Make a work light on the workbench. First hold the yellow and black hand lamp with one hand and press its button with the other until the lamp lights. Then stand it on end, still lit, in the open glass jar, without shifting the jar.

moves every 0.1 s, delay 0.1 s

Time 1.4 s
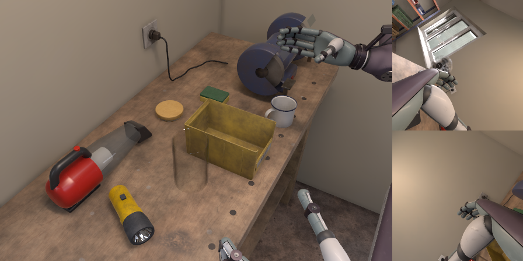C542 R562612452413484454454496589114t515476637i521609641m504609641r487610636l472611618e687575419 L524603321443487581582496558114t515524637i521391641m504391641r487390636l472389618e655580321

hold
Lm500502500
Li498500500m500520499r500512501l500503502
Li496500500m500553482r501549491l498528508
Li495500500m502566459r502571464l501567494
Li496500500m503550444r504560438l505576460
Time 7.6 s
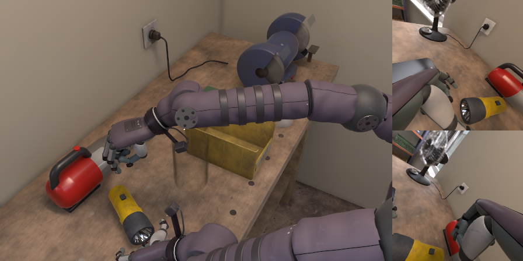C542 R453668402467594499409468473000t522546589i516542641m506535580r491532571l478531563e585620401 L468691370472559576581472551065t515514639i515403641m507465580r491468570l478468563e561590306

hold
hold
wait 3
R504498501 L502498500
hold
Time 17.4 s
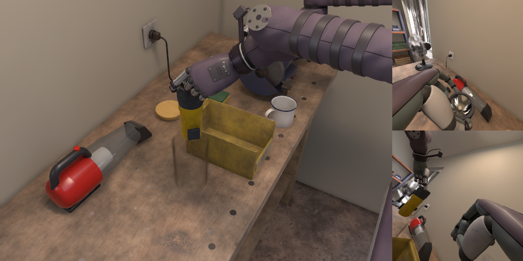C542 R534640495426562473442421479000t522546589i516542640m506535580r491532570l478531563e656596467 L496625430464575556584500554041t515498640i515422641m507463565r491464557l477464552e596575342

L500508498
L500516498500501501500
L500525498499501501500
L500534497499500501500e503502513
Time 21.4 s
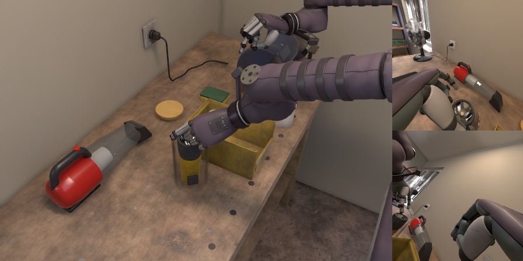C542 R534640495426562473442421479000t522546589i516542640m506535580r491532570l478531563e656596467 L497656426463575555584502554060t515511639i515406641m507465579r491468570l478468562e599577351

L520458469e511484449
L522461467
L522466467
L518473472
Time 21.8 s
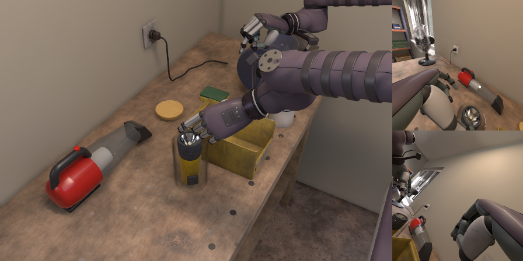C542 R534639495426562473442421479000t522546589i516542640m506535580r491532570l478531563e656596467 L504642416463575555584502554061t515511639i515406641m507465580r491468570l478468562e603572333

L514481478
L508488486
L505494493
hold
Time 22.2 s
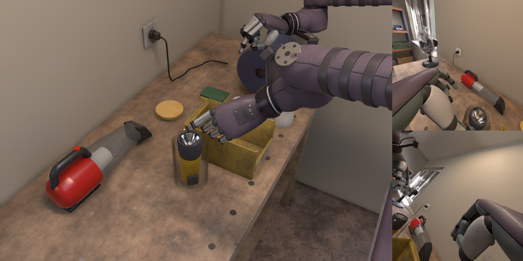C542 R534640495426562473442421479000t522546589i516542640m506535580r491532570l478531563e656596467 L508637411464575555584502554061t515511639i515406641m507465580r491468570l478468562e602572323

hold
hold
hold
hold
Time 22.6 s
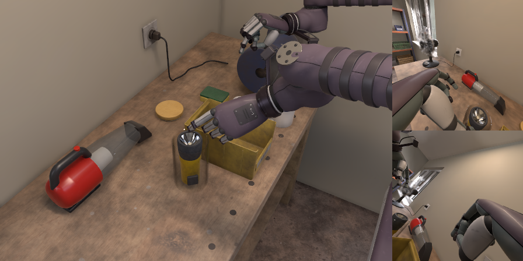C542 R534640495426562473442421479000t522546589i516542640m506535580r491532570l478531563e656596467 L508637411464575555584502554061t515511639i515406641m507465580r491468570l478468562e602572322

hold
hold
hold
hold
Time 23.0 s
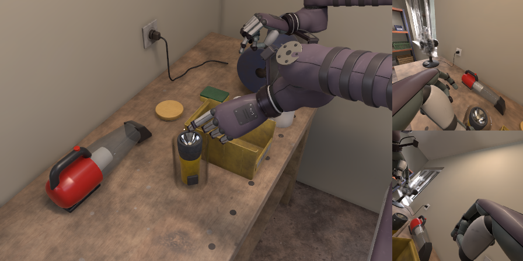C542 R534639495426562473442421479000t522546589i516542640m506535580r491532570l478531563e656596467 L508637411464575555584502554061t515511639i515406641m507465580r491468570l478468562e602572323

hold
hold
hold
hold
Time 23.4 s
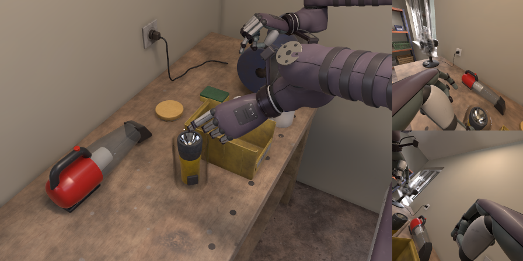C542 R534639495426562473442421479000t522546589i516542640m506535580r491532570l478531563e656596467 L508637411464575555584502554061t515511639i515406641m507465580r491468570l478468562e602572323

hold
hold
hold
hold
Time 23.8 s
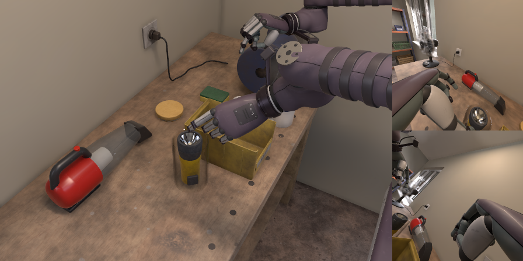C542 R534639495426562473442421479000t522546589i516542640m506535580r491532570l478531563e656596467 L508637411464575555584502554061t515511639i515406641m507465580r491468570l478468562e602572323

done
